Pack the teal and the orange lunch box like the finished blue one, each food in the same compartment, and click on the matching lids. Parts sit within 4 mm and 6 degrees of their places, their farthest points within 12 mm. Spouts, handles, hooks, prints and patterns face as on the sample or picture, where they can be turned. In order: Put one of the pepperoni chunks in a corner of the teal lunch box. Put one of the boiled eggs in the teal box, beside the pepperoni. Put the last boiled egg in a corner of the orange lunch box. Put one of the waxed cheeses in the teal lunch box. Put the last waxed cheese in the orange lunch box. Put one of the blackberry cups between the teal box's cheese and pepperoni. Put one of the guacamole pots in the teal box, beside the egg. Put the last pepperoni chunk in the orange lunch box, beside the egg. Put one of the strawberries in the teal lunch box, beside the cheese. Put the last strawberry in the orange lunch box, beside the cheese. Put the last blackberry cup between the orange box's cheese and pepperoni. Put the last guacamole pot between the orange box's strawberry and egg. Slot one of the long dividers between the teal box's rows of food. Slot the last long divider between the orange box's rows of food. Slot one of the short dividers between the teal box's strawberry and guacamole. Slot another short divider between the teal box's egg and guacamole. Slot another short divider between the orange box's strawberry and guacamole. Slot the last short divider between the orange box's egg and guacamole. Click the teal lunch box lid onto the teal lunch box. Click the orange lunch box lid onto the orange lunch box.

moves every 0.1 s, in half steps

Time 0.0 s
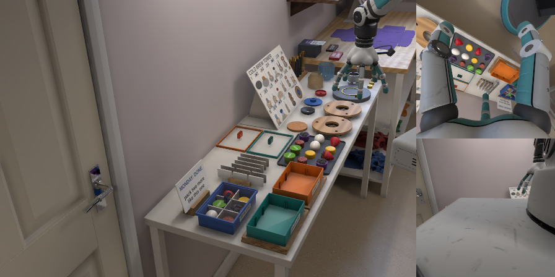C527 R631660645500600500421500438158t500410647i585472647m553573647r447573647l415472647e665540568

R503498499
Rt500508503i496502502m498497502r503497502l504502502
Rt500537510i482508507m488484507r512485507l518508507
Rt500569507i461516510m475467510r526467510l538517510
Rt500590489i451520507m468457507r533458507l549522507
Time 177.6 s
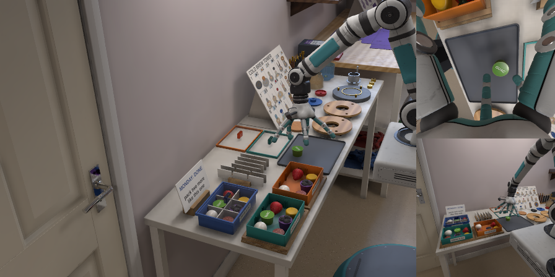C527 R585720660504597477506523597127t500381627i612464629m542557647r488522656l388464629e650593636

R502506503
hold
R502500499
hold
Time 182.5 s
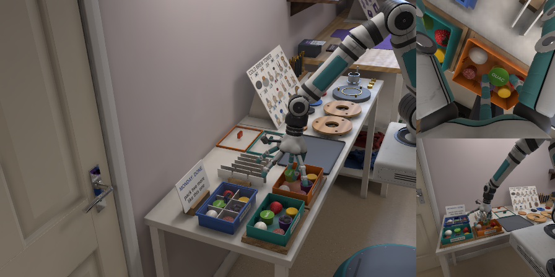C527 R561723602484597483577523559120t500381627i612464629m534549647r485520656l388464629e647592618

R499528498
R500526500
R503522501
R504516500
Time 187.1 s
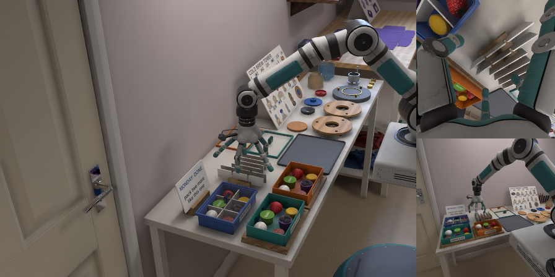C527 R525718621500600498549501587117t500430647i613463629m539553647r462552647l391465633e620608621

R452516526506488498500t500507500m494491500r507491500
R480512513t500508500m493491500r507491500
R496506505t500508500m493491500r507491500
Rt500508500m493491500r507491500
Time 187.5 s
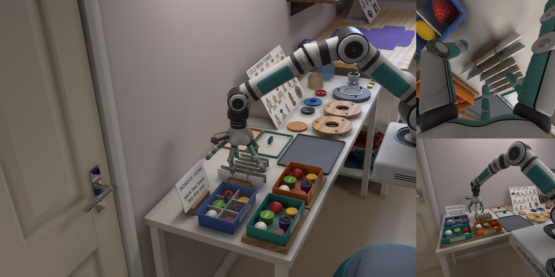C527 R521721624500600500546500589093t500440647i613463629m531543647r470542647l391465633e613614622

Rt500508500m493491500r507491500
R502498499t500508500m493491500r507490500
Rt500509500m493490500r507490500
Rt500510500m493490500r507490500
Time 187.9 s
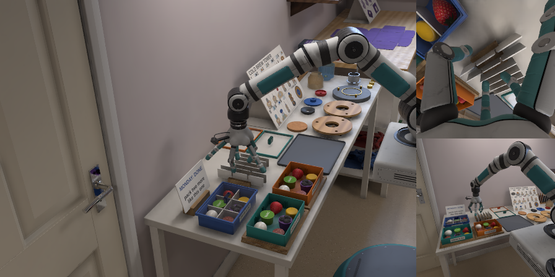C527 R521721624500600500546500589068t500451647i613463629m523532647r478531647l391465633e613614622

Rt500511500m493490500r507490500
Rt500511499m493490499r507490499
Rt500511499m493490499r507490499
Rt500511500m493490500r507491500
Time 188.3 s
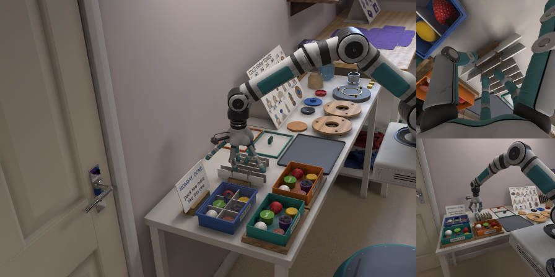C527 R521721624500600500546500589040t500465646i613463629m515520647r486519647l391465633e613614622

Rt500511500m493491500r506492500
Rt500511501m497496500r503496500
Rt500511500m497496499r502496499
Rt500511500
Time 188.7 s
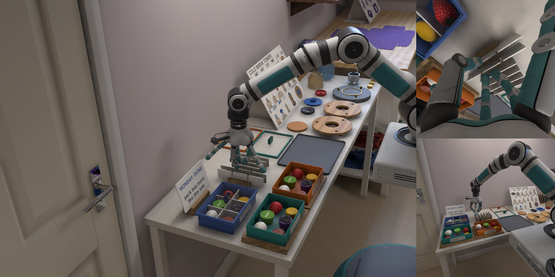C527 R521721624500600500546500589021t500478647i613463629m510514647r490513647l391465633e613614622

Rt500503498m497496498r503496498
Rt500500499m500499500r501500500
Rt500503500
Rt500506498i499500501m498497498r502497498l497499497
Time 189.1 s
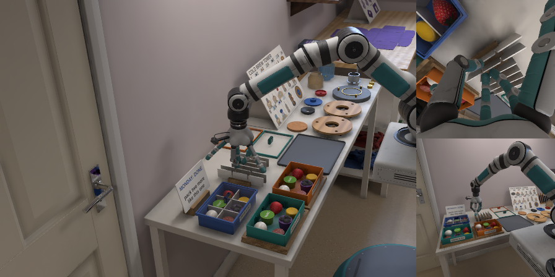C527 R521721624500600500546500589015t500482646i613463629m509512646r492512646l391465633e613614622

Rt500513493i495502504m493491494r506491494l499500499
Rt500500501i501500500m500501501r499501501l496498496
Rt500499501i501500499m500501500r500501500
Rt500502499i498501502m497498498r503498498l498499498
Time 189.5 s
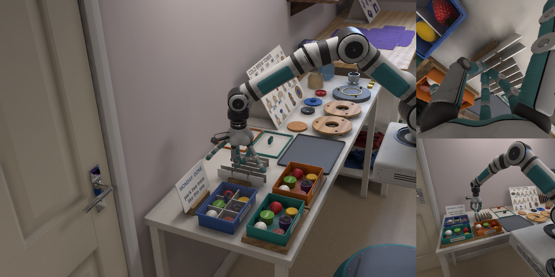C527 R521721624500600500546500589006t500489643i611464631m507508644r493508644l392465633e613614622

Rt500498502i501499499m501502502r499503502l496499496
Rt500500501i500499500m499500500r501500500l497499497
Rt500496503i502499498m502504502r498504502l494498495
Rl497499498
Ri501500499l496499496
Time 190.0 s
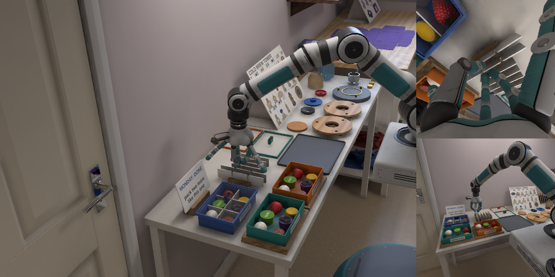C527 R521721624500600500546500589013t500485646i612463630m509512646r491512646l388464630e613614622

R501502502l499500499
R503516501l498500498
R502532499l497499497
R502540499
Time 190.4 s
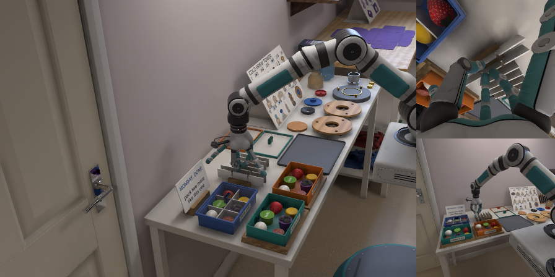C527 R521726623500600500546500589014t500485647i612463629m509512646r491512646l389464631e612616622

R502538499
R502530499
R503520501
hold
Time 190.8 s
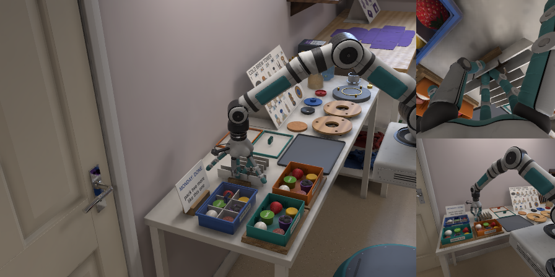C527 R521732623500600500546500589014t500485647i612463629m509512646r491512646l388464630e610618621

hold
R503498501
hold
Rt500512497m495493497r505493497
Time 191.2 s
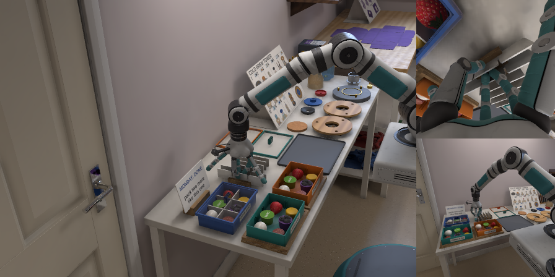C527 R521732623500600500546500589014t500485647i612463629m509512646r491512646l388464630e610618621

Rt500514495m494492496r506492496
Rt500515494m494492496r506492496
Rt500515491m493492494r507492494
Rt500517490m493491493r507491493
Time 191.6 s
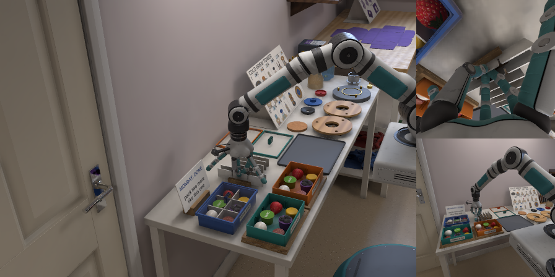C527 R521732623500600500546500589002t500495645i612463629m506509645r494509645l388464630e610618622

Rt500517489
hold
Rt500515490m493490493r507490493
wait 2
R503482501
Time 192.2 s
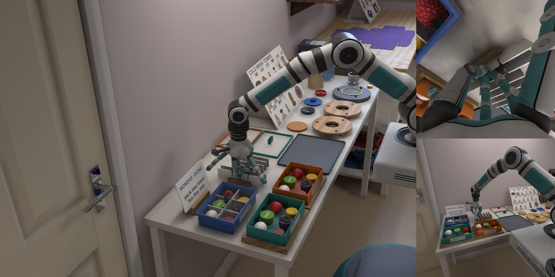C527 R521732623500600500546500589002t500496645i612463629m506509645r494509645l388464630e610618621

R503462501
R503434501500498500500
R505414497500494500500
R513412473501472502500
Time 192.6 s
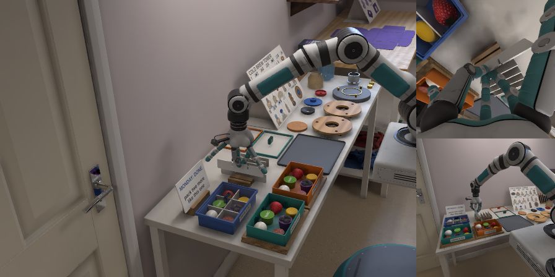C527 R521719623500600500545500590002t500496645i612463629m506509645r494509645l388464630e614613621

R524424444503448501500
R534454416506436501500
R542484398506432501500
R543498392506432501500
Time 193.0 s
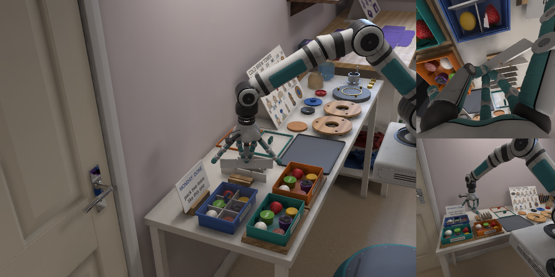C527 R527709606498600503500497600002t500496645i612463629m506509645r494509645l388464630e622606614

R542498395506432501500
R543498399504430500500
R542498398504432500500
R542498395506432498500
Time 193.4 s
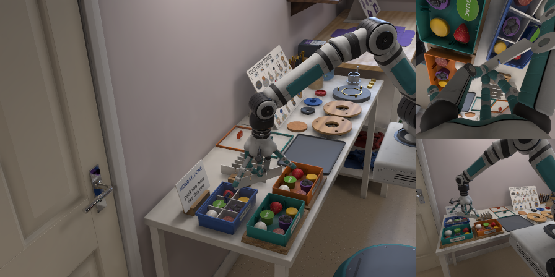C527 R536709582495600506450493586002t500496645i612463629m506509645r494509645l388464630e628603605

R544498391508432497500
R545508396506438498500
R540518406504446500500
R526526441503466498500
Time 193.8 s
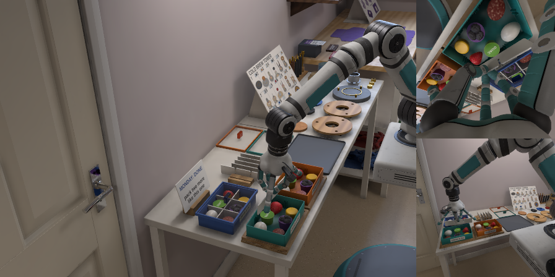C527 R545711559493599508415489552002t500496645i612463629m506509645r494509645l388464630e631604596

R513526475502484499500
R504518495
R501506502
R501500502
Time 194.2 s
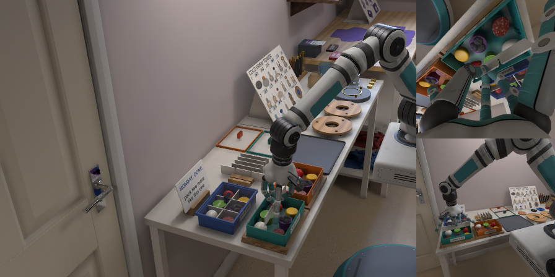C527 R546716556493599509412489546002t500496645i612463629m506509645r494509645l388464630e630605594

hold
hold
hold
R502506499495502492500
R503512498493502485500
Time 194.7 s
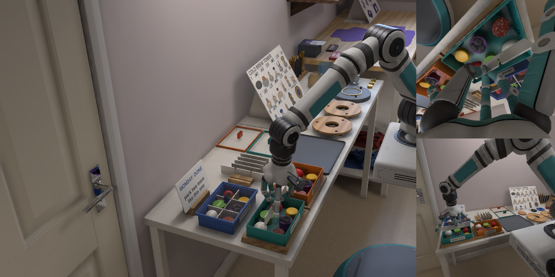C527 R547716555495600507412492547002t500496645i612463629m506509645r494509645l388464630e629606594

R502514499495500489500
R502510499
R502504499
R501500497
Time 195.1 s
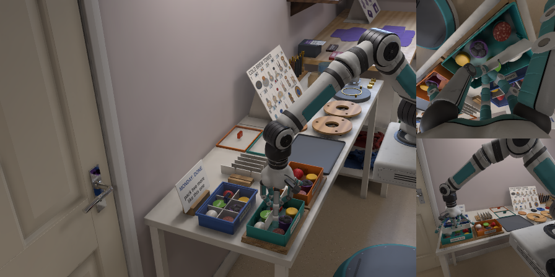C527 R547719555500600505412498547002t500496645i612463629m506509645r494509645l388464630e626608594

R502500499497500502500
R504504502493500504500
R503506505
R504508502
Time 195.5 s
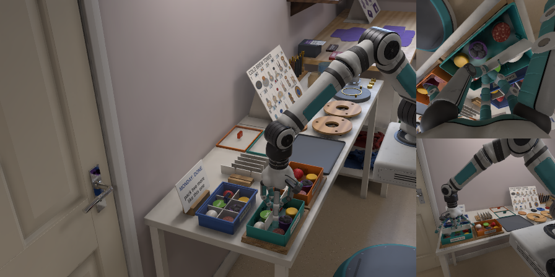C527 R547720555498600502412498547002t500496645i612463629m506509645r494509645l388464630e627607594

R503506501498500501500
hold
hold
hold
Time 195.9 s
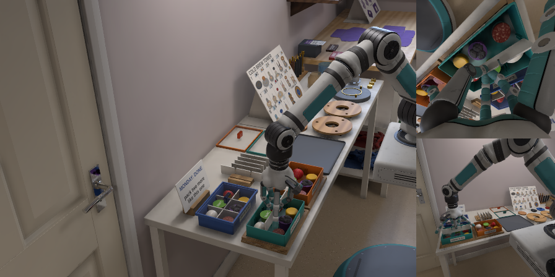C527 R547721555498600501412498547002t500496645i612463629m506509645r494509645l388464630e627607594

R503500501
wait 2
R503502501
R503506501499500503500
R502508503
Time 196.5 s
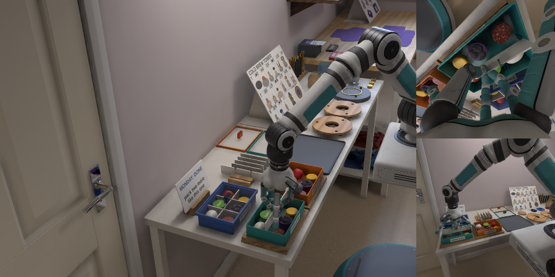C527 R547722555497600501412497547002t500496645i612463629m506509645r494509645l388464630e627607594

R501510502
R501512502
R503512501
R503510501
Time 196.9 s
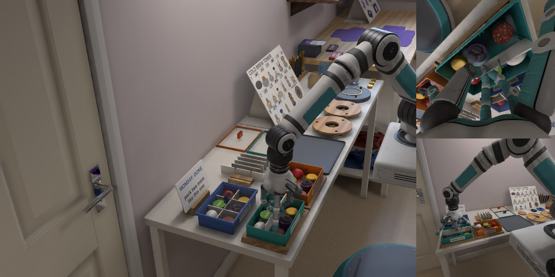C527 R547725555497600501412497547002t500496645i612463629m506509645r494509645l388464630e626608594

R503508501
hold
R503502501
hold
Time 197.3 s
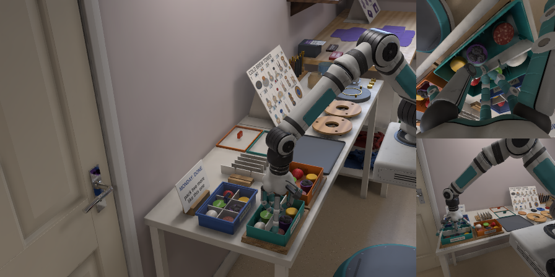C527 R547726555497600501412497547002t500496645i612463629m506509645r494509645l388464630e626608594

hold
R502498499t500510493m495493495r505493495
R503494501t500503498m499498499r501498499l499500500
R501488502498500497500t500499500m501500500r500501500
R501478502496500490500
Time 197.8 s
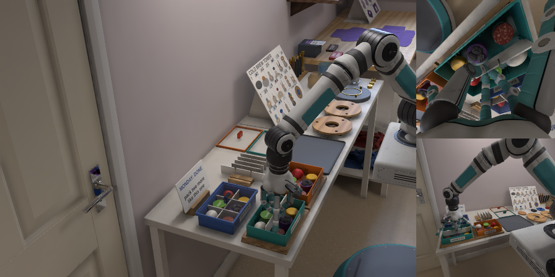C527 R547724555499600500412499547005t500494646i612463629m507511646r493511646l388464630e626608594

R498470501494500487500t500500499m500500499r500500499l501500501
R501470502491500487500t500499499m500501499r499501499l500499500
R509478499492500488500t500493501m502503500r498503500
R516490495495500489500t500492502r498502501
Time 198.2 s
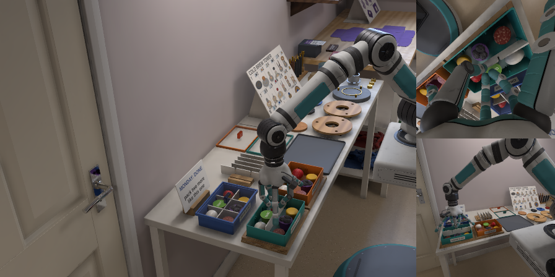C527 R548719555509600495412510547010t500490645i612463629m508512645r492512645l388463630e624609596

R514502496497500492500m501501501l499500500
R506512498t500497501r500500501
R503516501
R501518502t500499500
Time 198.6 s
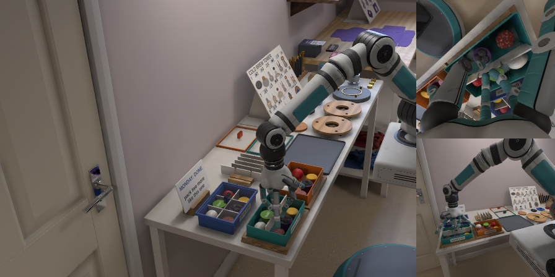C527 R549722554511599494412512547013t500486647i612463629m509512646r491512646l388463630e623610595

R501518502
R503522501m500500501
R504522502
R504520502m500501501r500501501
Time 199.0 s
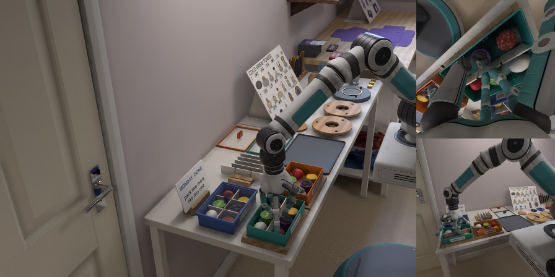C527 R548726554511599494412512547012t500485646i612463629m508511646r492511646l388463630e622612594

R504512502
Rm501502501r499501501
R503496501
R503484501m501503502r498502502
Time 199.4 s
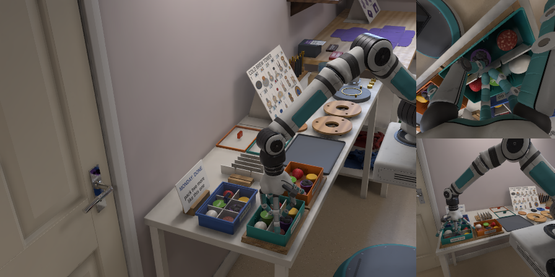C527 R549727554511599495412512547013t500485646i612463629m509512647r492512646l388463630e621612594

R503464501
R503450501m500501500r500501500
R503450501m500499499r501500499
R503456501
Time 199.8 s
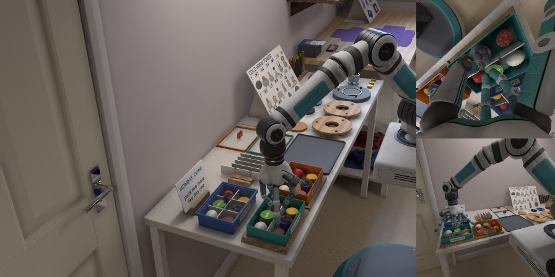C527 R549717554511599494412512547014t500485646i612463629m509512647r491512647l388463630e624609596

R503470501
R503482501
R501490502
hold
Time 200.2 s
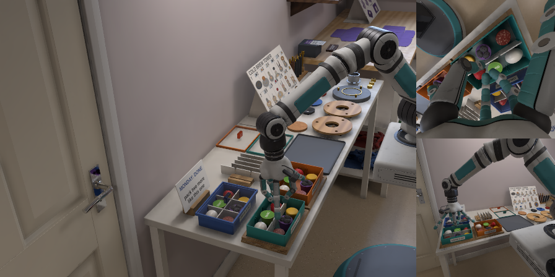C527 R549714554511599494412512547013t500485646i612463629m509512647r492512646l388463630e626608596

hold
hold
hold
R498498515500502500500
R491500539501506502500
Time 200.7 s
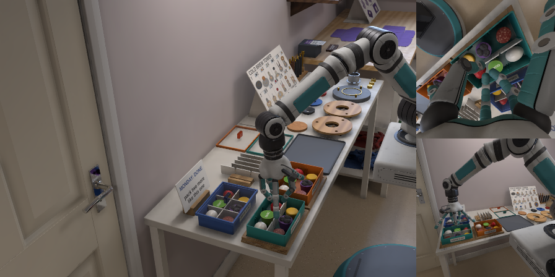C527 R548714557511599495413512548013t500485646i612463629m509512647r492512646l388463630e625608597

R480502572504528502500
R471502597506550501500
R469502608507562500500
R468502606508568502500
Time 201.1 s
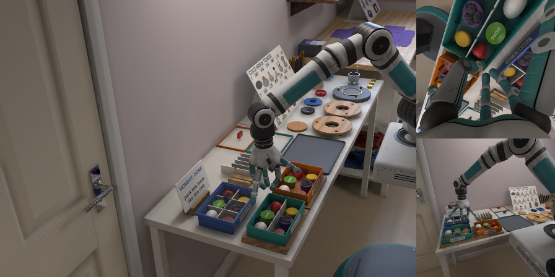C527 R541715578508600495438509578014t500485646i612463629m509512647r492512646l388463630e624606604

R468502603509570504500
R471502599509568504500
R472504598507568503500
R471504599505570504500
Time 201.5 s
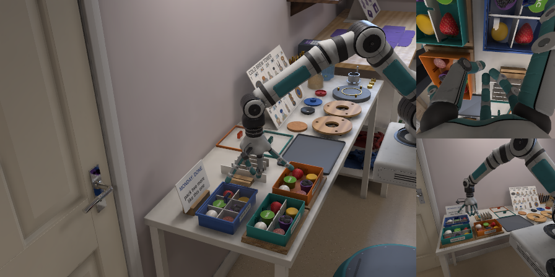C527 R534716600504600497487504599014t500485646i612463629m509512647r492512646l388463630e622607612

R468502603505570504500
R470504605505568504500
R470512605505564504500
R471522597505558504500
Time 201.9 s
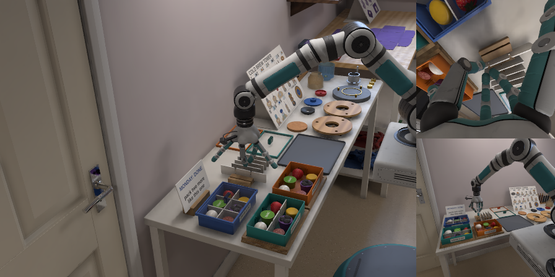C527 R526719623501600499537501593014t500485646i612463629m509512647r492512646l388463630e618610621

R483528563502536503500
R494528528501512502500
R500516507
R503506501501500502500
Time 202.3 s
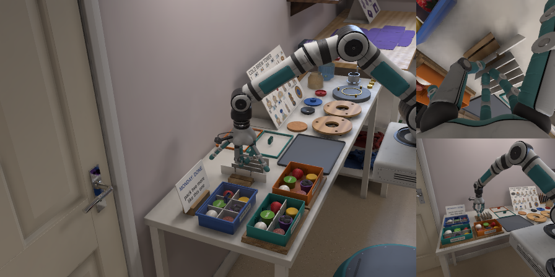C527 R524724629500600499547500588014t500485646i612463629m509512647r492512646l388463630e614613624

hold
R502498499
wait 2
R503498501
hold
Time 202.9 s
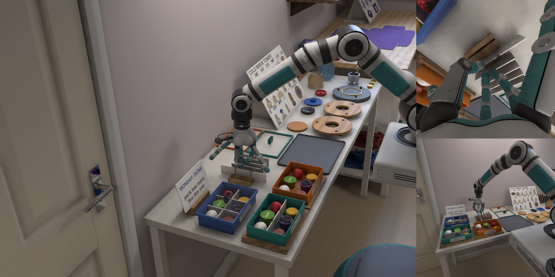C527 R524724629500600500547500588014t500485646i612463629m509512647r492512646l388463630e614613624

R503500501
R501508502
R502520503500498500500
R502526503
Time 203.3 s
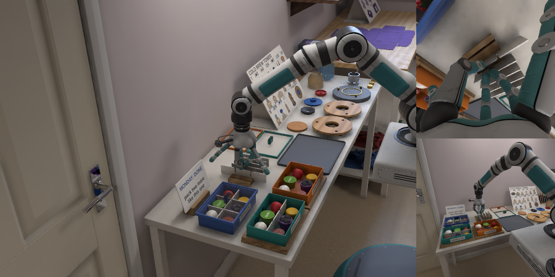C527 R524727629500600500546500589014t500485646i612463629m509512647r492512646l388463630e613614624

R503526501
R503522501
R503514501
R503506501
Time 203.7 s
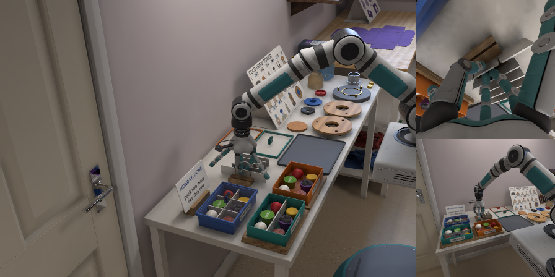C527 R524732629500600500546500589014t500485646i612463629m509512647r492512646l388463630e612616624

hold
hold
hold
Rt500512496m496494498r504494498
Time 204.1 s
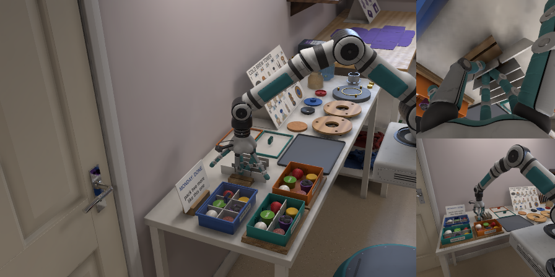C527 R524732629500600500546500589013t500486646i612463629m509512646r492512646l388463630e612616624

Rt500514495m494492495r506491495
Rt500514494m493492495r506491495
Rt500514493m492491494r507491494
Rt500515492m492491493r507490493
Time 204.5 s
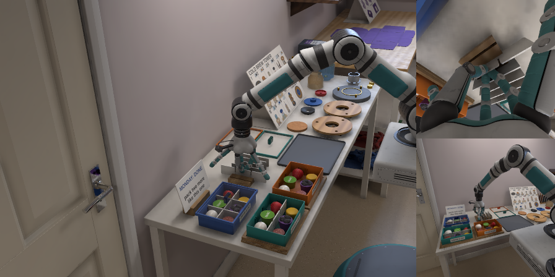C527 R524732629500600500546500589002t500495645i612463629m507509646r494509646l388463630e612616624

Rt500516491
Rt500516489
Rm493490492r507489492
Rt500515490m493489492
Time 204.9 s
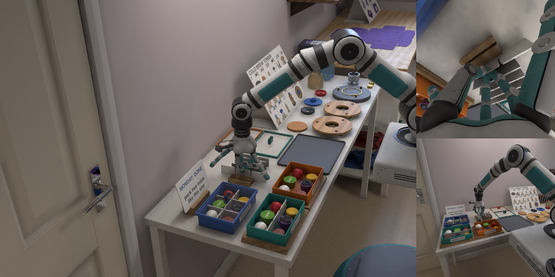C527 R524732629500600500546500589002t500497645i612463629m506510646r494510646l388463630e612616624

hold
hold
R503484501
R503464501
